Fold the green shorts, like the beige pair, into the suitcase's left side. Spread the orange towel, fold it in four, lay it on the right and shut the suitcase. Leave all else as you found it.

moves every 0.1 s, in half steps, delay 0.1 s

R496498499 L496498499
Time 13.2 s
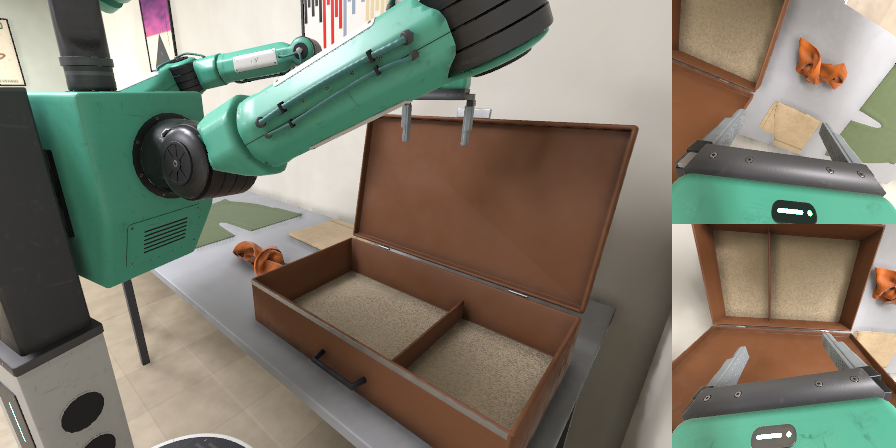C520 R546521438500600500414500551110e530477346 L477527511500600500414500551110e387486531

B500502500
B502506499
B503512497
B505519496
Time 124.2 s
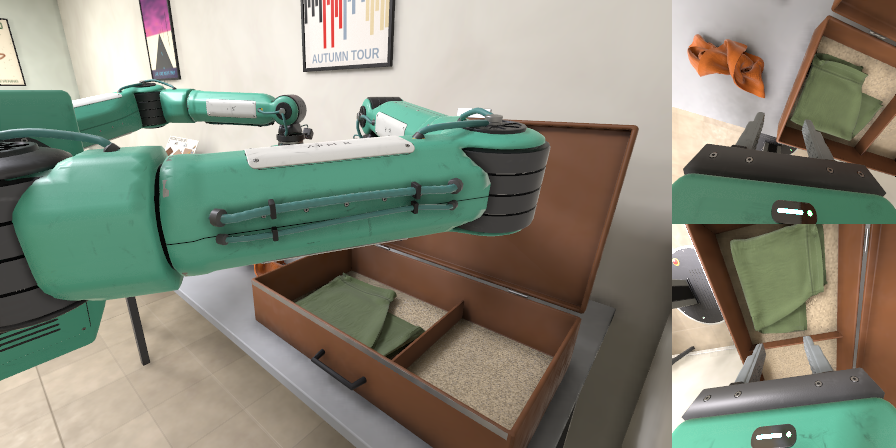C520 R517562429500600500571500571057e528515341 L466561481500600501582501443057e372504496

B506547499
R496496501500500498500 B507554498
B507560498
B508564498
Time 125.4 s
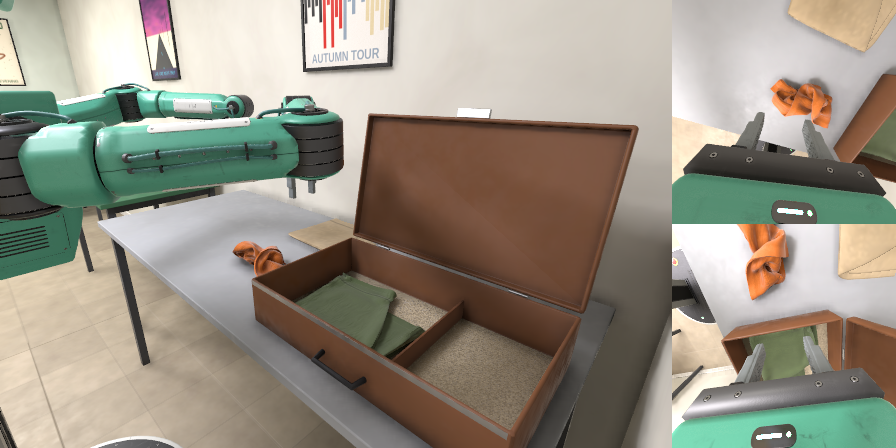C520 R470561489500600500572500570057e480515399 L420562541500600500581500442057e327504557

B504535499
B503525499
B502514500
hold
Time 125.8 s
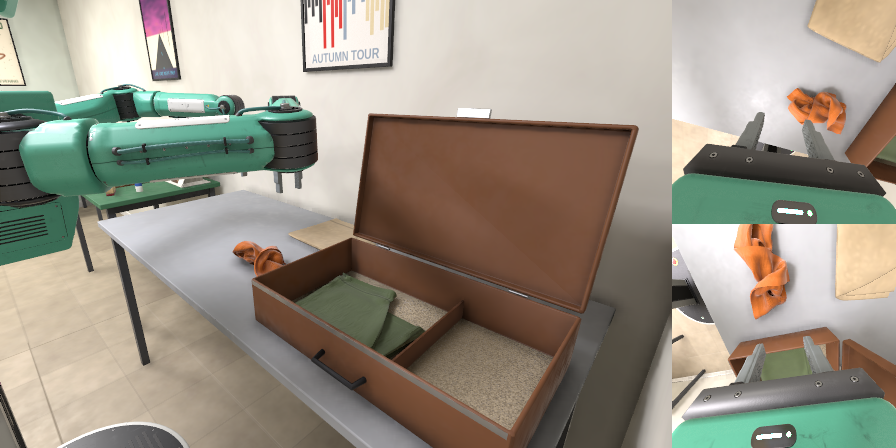C520 R462561500501600500572500570057e473515408 L411562552500600500581500441057e320503566

hold
hold
hold
hold
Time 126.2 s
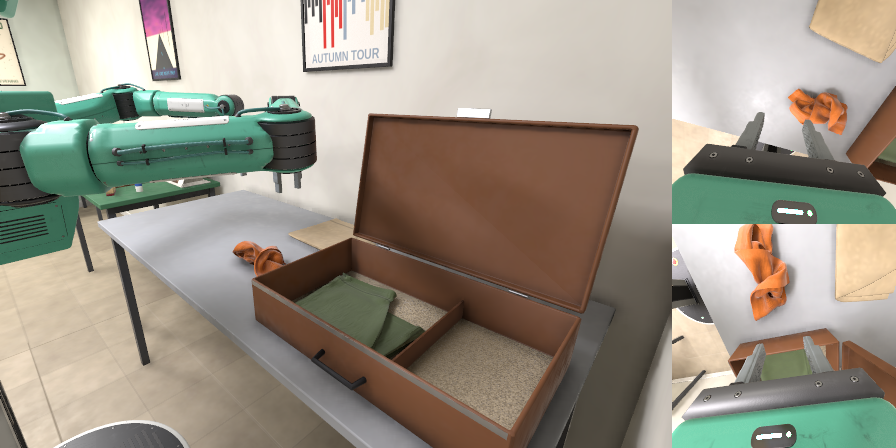C520 R462562499500600500572500570057e473515408 L412561551500600501581500441057e320504566

hold
hold
hold
R500500502500506500500 L498502498500496500500
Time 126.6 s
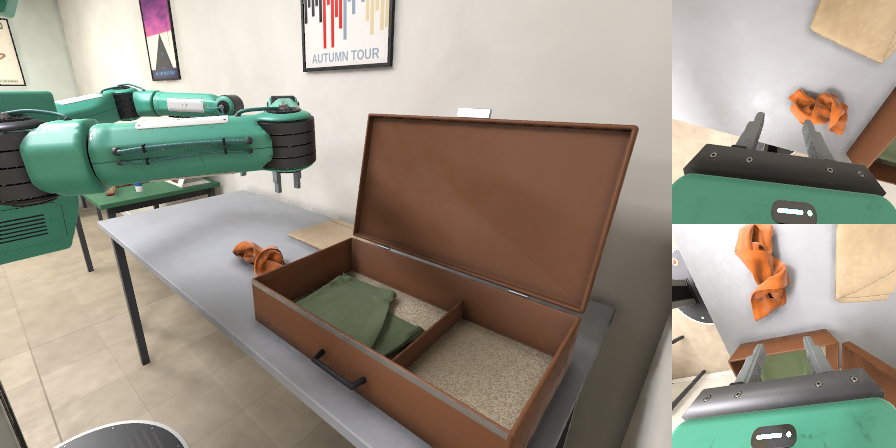C520 R462561500500600500572500570057e473515408 L412562552500600500581500441057e320504566

R499502506498512500497 L498510498498494500500
R499506512496518501500 L497518497496490499500
R498510518496524501500 L497522497496486499497
R497514522496530501500 L499528496496482499500
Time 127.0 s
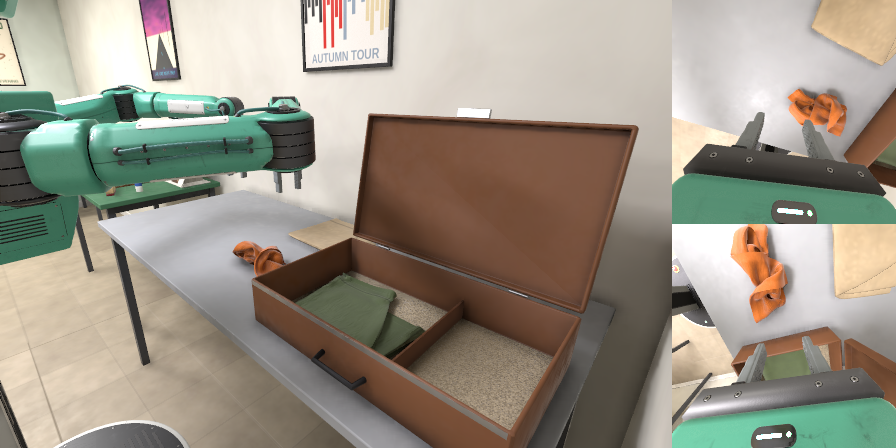C520 R462563502499600498579502562054e472516412 L412564552500600499584499446056e320506566

R498518520496534501500 L499532496494482499500
R498522520496534501500 L497534493494482499500
R500524520494534501496 L497534493494480501500
R497526522494532501500 L497536493496480501500
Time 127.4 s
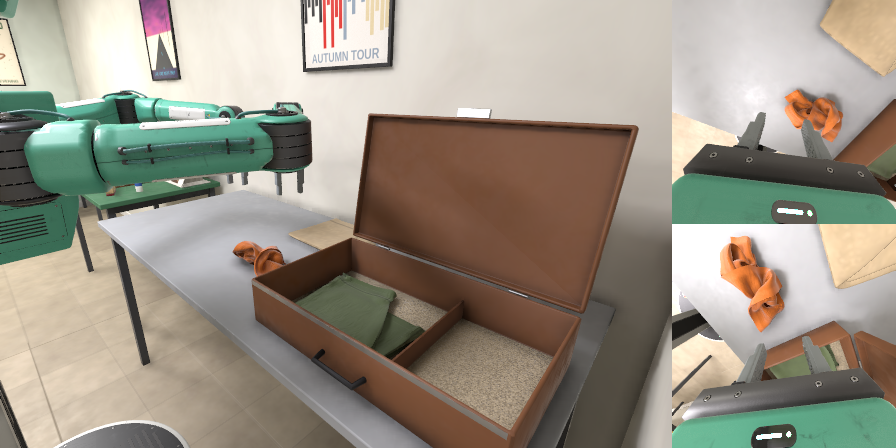C520 R462567507497600494591505540052e470518418 L412572551501600495591497458054e319510567

R496528520496532501500 L499536494496482499497
R494532519496534501500 L500538492494482499497
R496534520496534501497 L500538492494480499500
R496534520494534501500 L500538492494480499500
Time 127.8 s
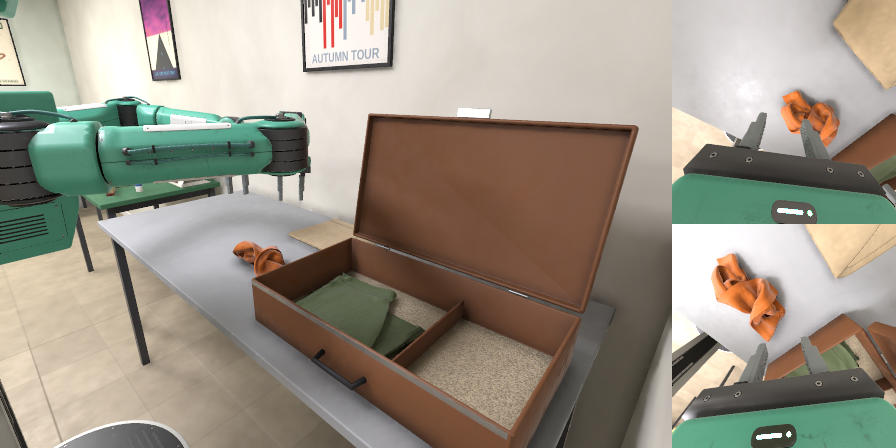C520 R462573511495599491598507519050e468520422 L412579550502600491595496470051e319514567

R494536519494534501500 L498540489494482499500
R492538519496532501500 L500540490494482499500
R492538517496532501497 L500542490496480501497
R492538517494534501500 L500542490496480501500
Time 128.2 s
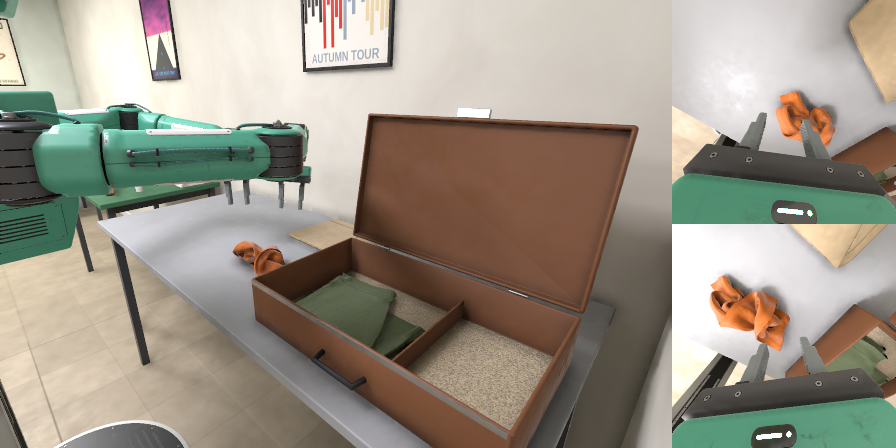C520 R461581516491599489599509494047e466524428 L412588548504599487599494484051e319519568

R490542516494534501500 L498542489494482499500
R490544516494532499500 L500542490494482499500
R488546516494532499500 L500544490496482499500
R488552516494534501500 L501544488496482501500e513520495
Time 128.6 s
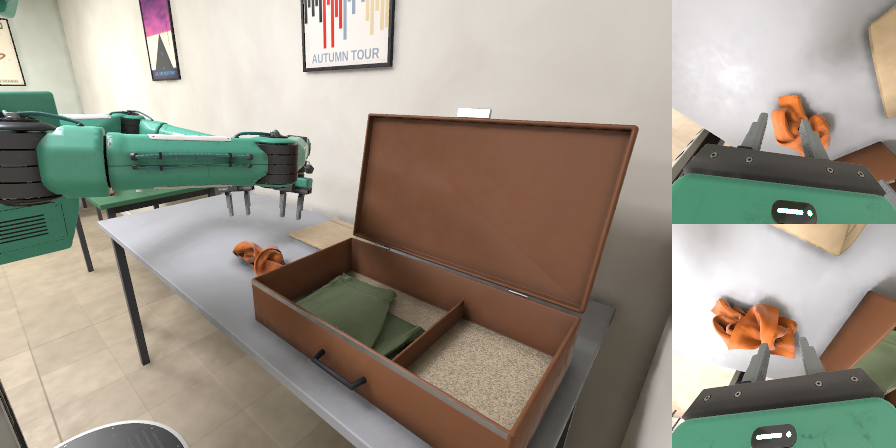C520 R459592520487598486594508466044e461531435 L412599546506598484600494501048e319526567

R489558514494534501497 L501546486496482501500e511522494
R489562514492532500500 L503548484498482502500
R488564516492532500500 L501550484498484502500
R489560514494530499500 L501546486496486501500
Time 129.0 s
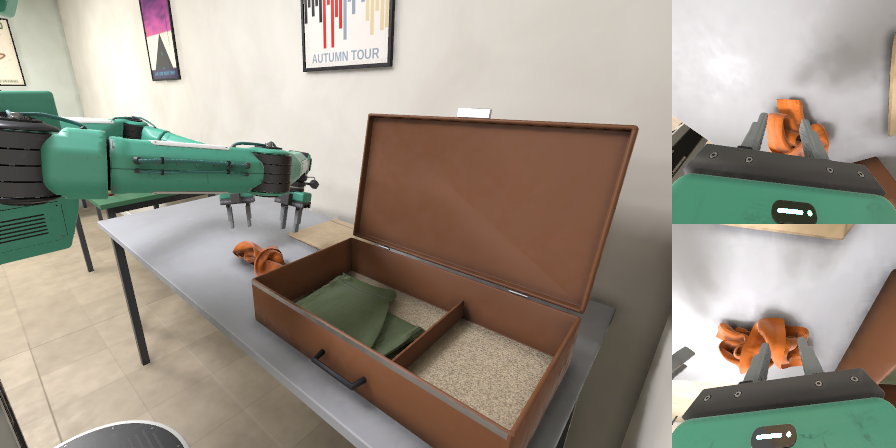C520 R458603523483597485584506446041e457536440 L413608544507598482599495513048e320529567

R490550510496524499500 L501538486498486502500
R492536507498518500500 L502528488498490500500
R493526503498514500500 L502520492498494500500
R496512499 L499510496500496500500
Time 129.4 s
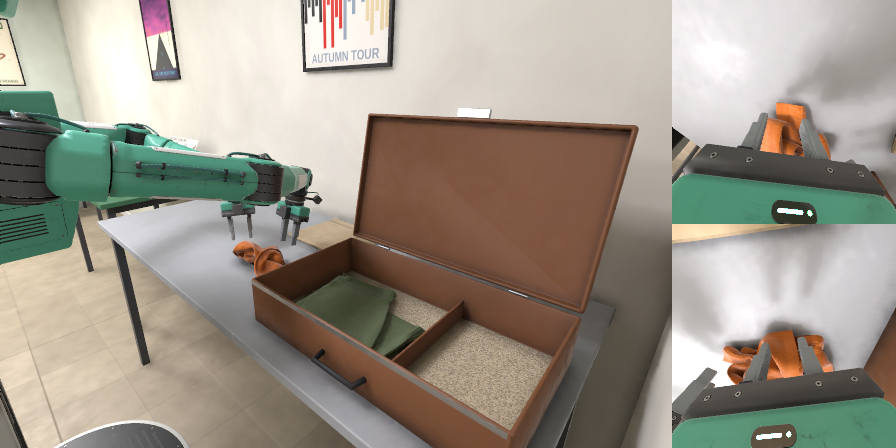C520 R456616526479597484572504430041e451543445 L413618541508598480597496523048e322535565

hold
hold
hold
R499502496 L500500498
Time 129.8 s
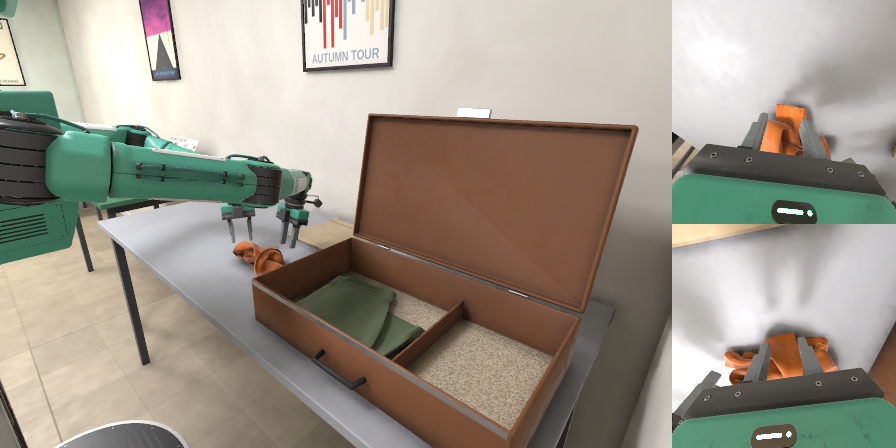C520 R455617527479597484570503429041e451543445 L413619541508598481597496524048e322535565

R497506493 L501506496
R494512491 L499510494
R490516488 L500514492
R489520485 L500518490
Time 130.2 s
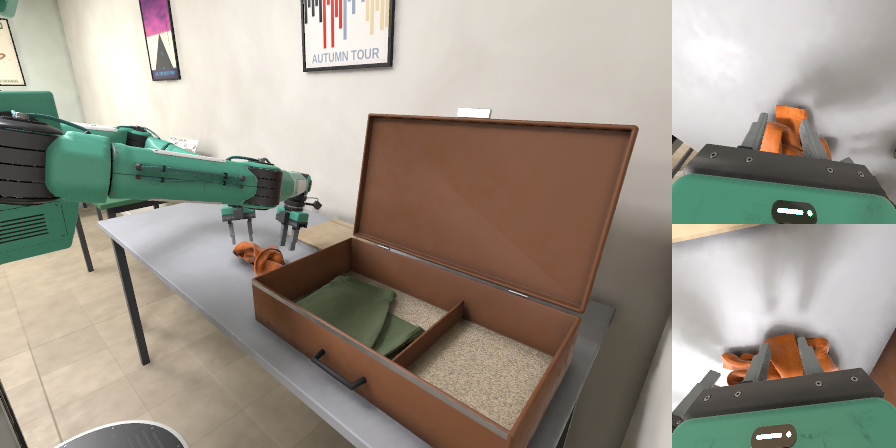C520 R454619525479597484570503429041e452545444 L414621541508598481597496524048e322536565

R491520486 L500520490
R490522488 L502520492
R488524487 L502518492
R488524487 L502518492
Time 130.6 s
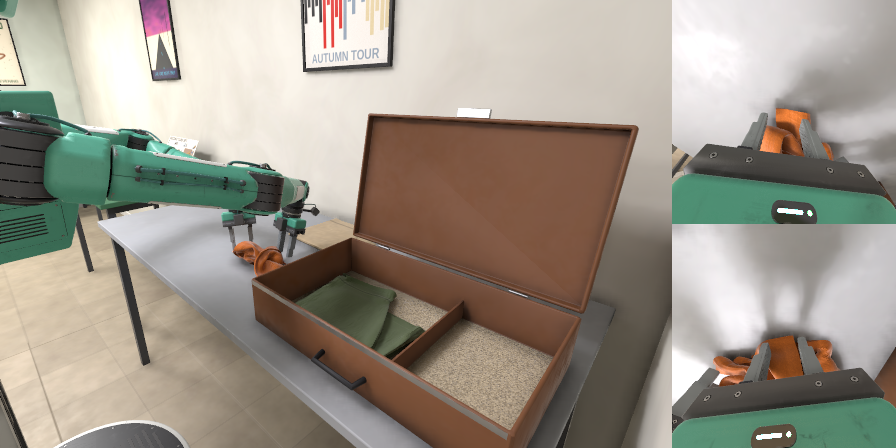C520 R452625523480597484570503429041e452548442 L414626539508598481597497524048e324539564

R490522488 L500520492
R492520490 L500518492
R491516492 L500514492
R493512492 L501510494
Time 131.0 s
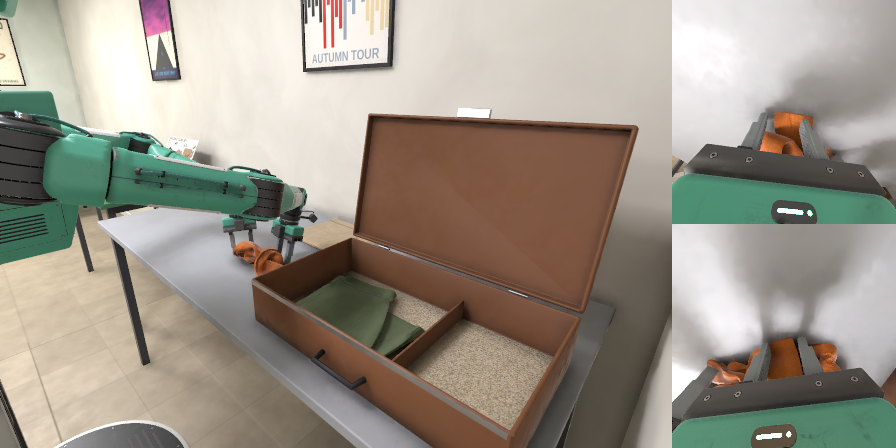C520 R451630521479597484570503429041e452550441 L414630538508598481597497524048e325541563

R495508493 L499506496
L499504496
hold
hold
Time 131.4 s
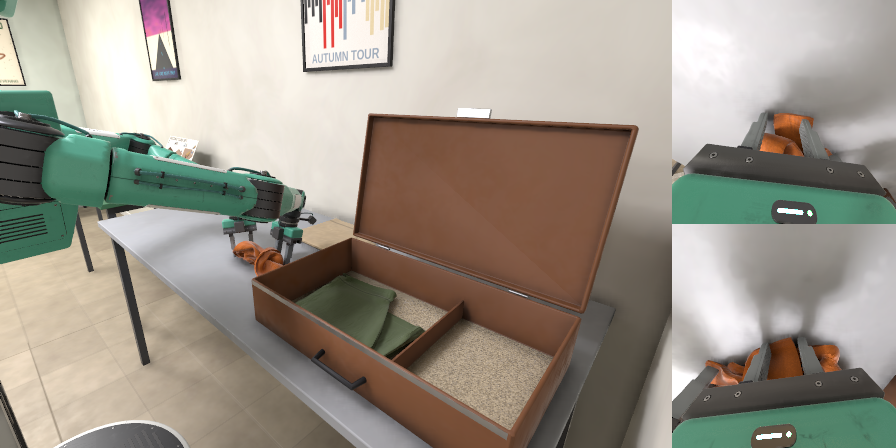C520 R450630521480597485570503429041e452550440 L415630537509598481597496524048e325542563

L498502498
R497504497500500500496 L498502498500500502494
L500502498
R495504497500500502491 L502502498500500502491
R492504498 L502502498
R490504498500500500496 L502504498500502500495
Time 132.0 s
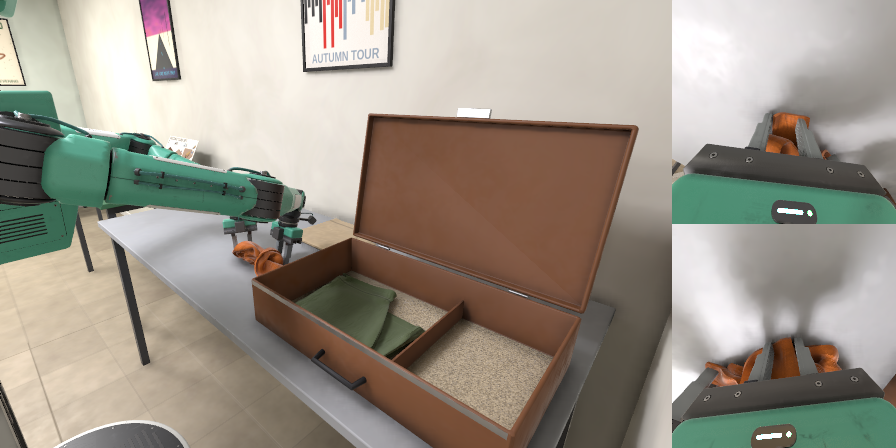C520 R450630521480597485570503429031e452550440 L415630537509598481597496524036e325542562

R490504498 L502504498
R492502498500500502495 L502502498500500500494
R492502498 L502502500
R494502501500500500496 L502504500500500502495
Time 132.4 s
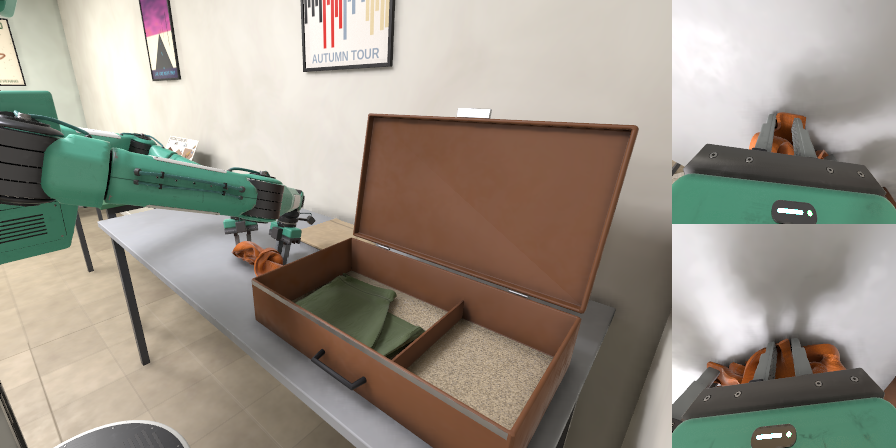C520 R449630521479597484570504429022e452551440 L416630538509598481597496524025e326542562

L502502498
R496502501500500500496 L502502498500500502494
L504504501
R496502501500500500493 L504504501500500500493
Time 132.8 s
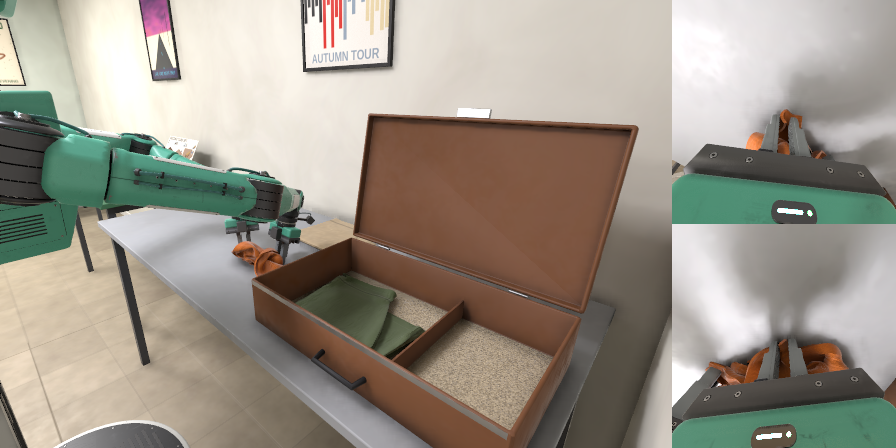C520 R448630521479597485570504429014e452551441 L417630538508598480597496524014e327542562

R496502501500500500493 L502504498500500500493
R496502499 L500504498
R496502499
L500504498
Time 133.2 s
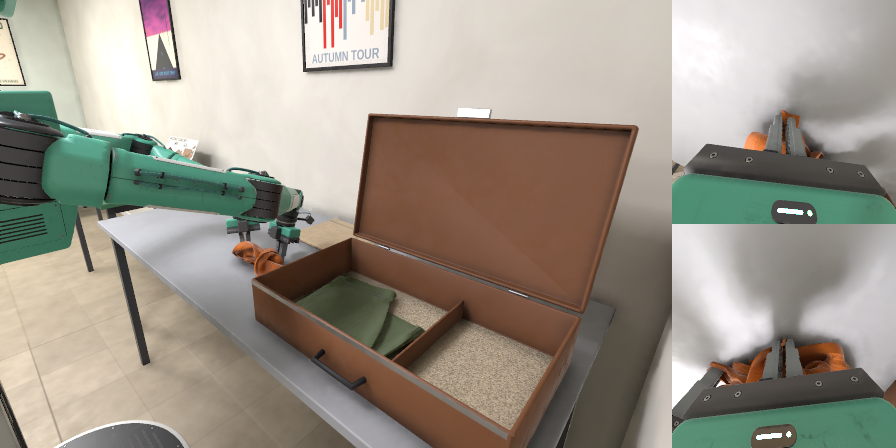C520 R448630522479597484570504429006e452551441 L417630538509598480597496524007e327542562

hold
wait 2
R498492498 L496492501502502500500
R497478495500500498500 L493478505502506500500
R498460491 L490460508504508501500
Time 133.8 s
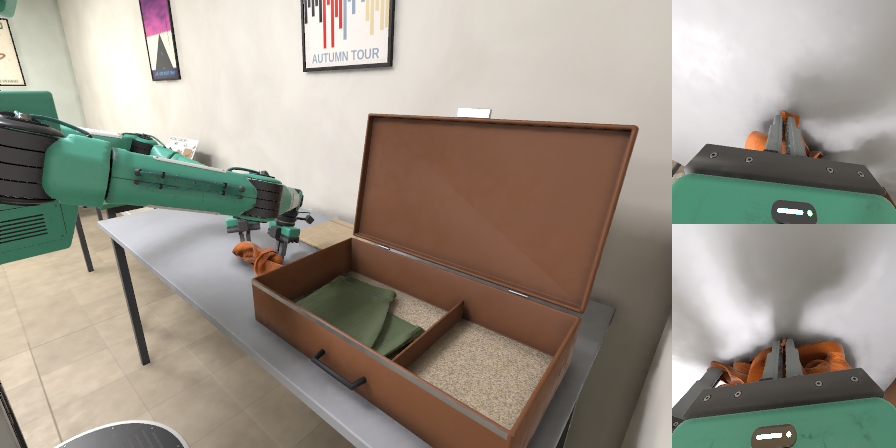C520 R448628522480597484570503429006e453550440 L417629539508598481598496522006e327541562

R498446489502500498500 L488444510504510501500
R499436487505500497500 L483434511504514499500
R499432487 L481428514504516499500
R497432487503500497500 L480428518506516501500e487456512
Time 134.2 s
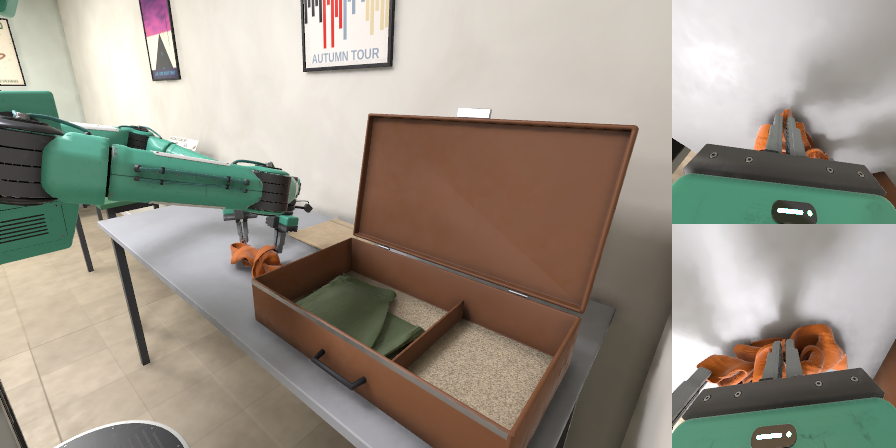C520 R448618520482597487570504429006e457545437 L415618541507598483599495514006e324536564

R496432489 L479430520506516501500e483458511
R497432487503500497500 L477432520506516501500e481458510
R494430489503500497500 L477432520504518499500
R495430487503500495500 L475432521504520499500
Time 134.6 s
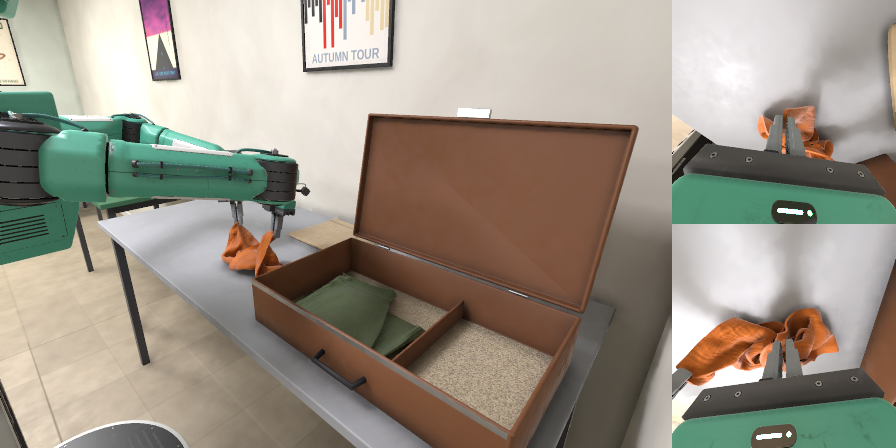C520 R447603518484598489570503429006e462538432 L410603546505599486600495502006e319526567

R494430489503500495500 L473432523506520499500
R493432486503500495500 L470434524506520499500
R492432488e508460493 L469434522504520499500
R493432486503500497500 L468434524504520499500
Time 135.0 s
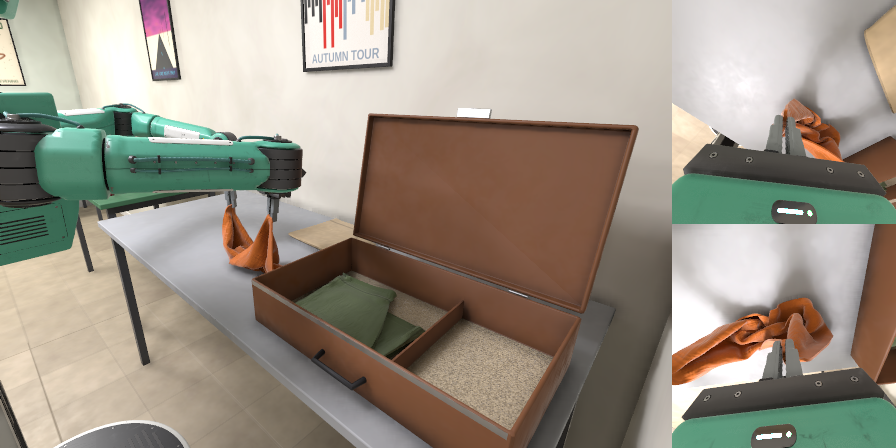C520 R446587515488599491570502429006e466528428 L403587551504599490599494485006e310516570

R495432487503500495500 L468436524506520499500
R493432486503500495500 L469436522506520499500
R492432488503500495500 L471434522506520499500
R494430489501500494500 L471434522504520499500
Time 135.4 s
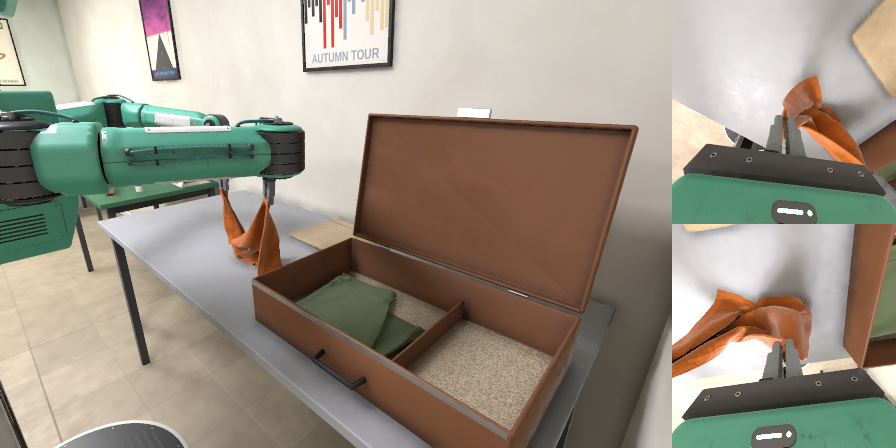C520 R444572512492600494570501429006e467520425 L397573557504600494595494470006e303510571

R494430489501500494500 L471432520504520499500
R494430489503500497500 L473432519506520501500
R494432489503500497500 L476432515504520501500
R496432489503500497500 L477430513504520501500
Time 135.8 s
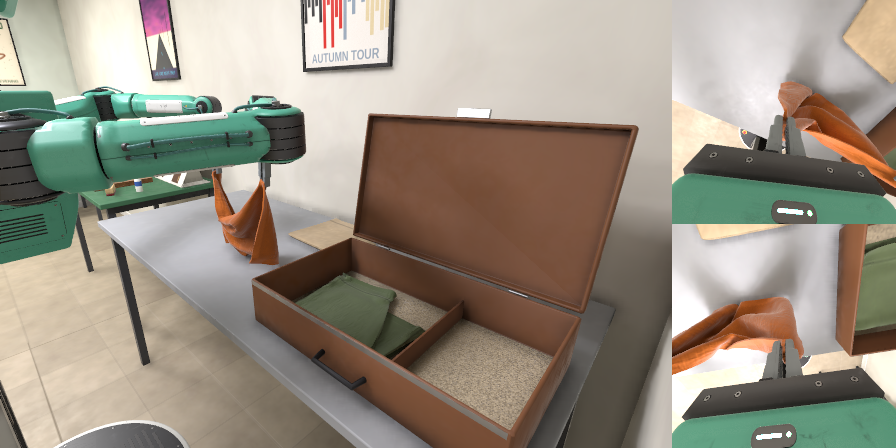C520 R443558511496600496570500429006e468512423 L391559561503600496589495456006e297504571

R496430491 L476430515503520503500
R496430491502500498500 L477428513503520503500
R496430491503500497500 L477428511502520502500e491470494
R496430491503500497500 L479428510502520502500e491470494
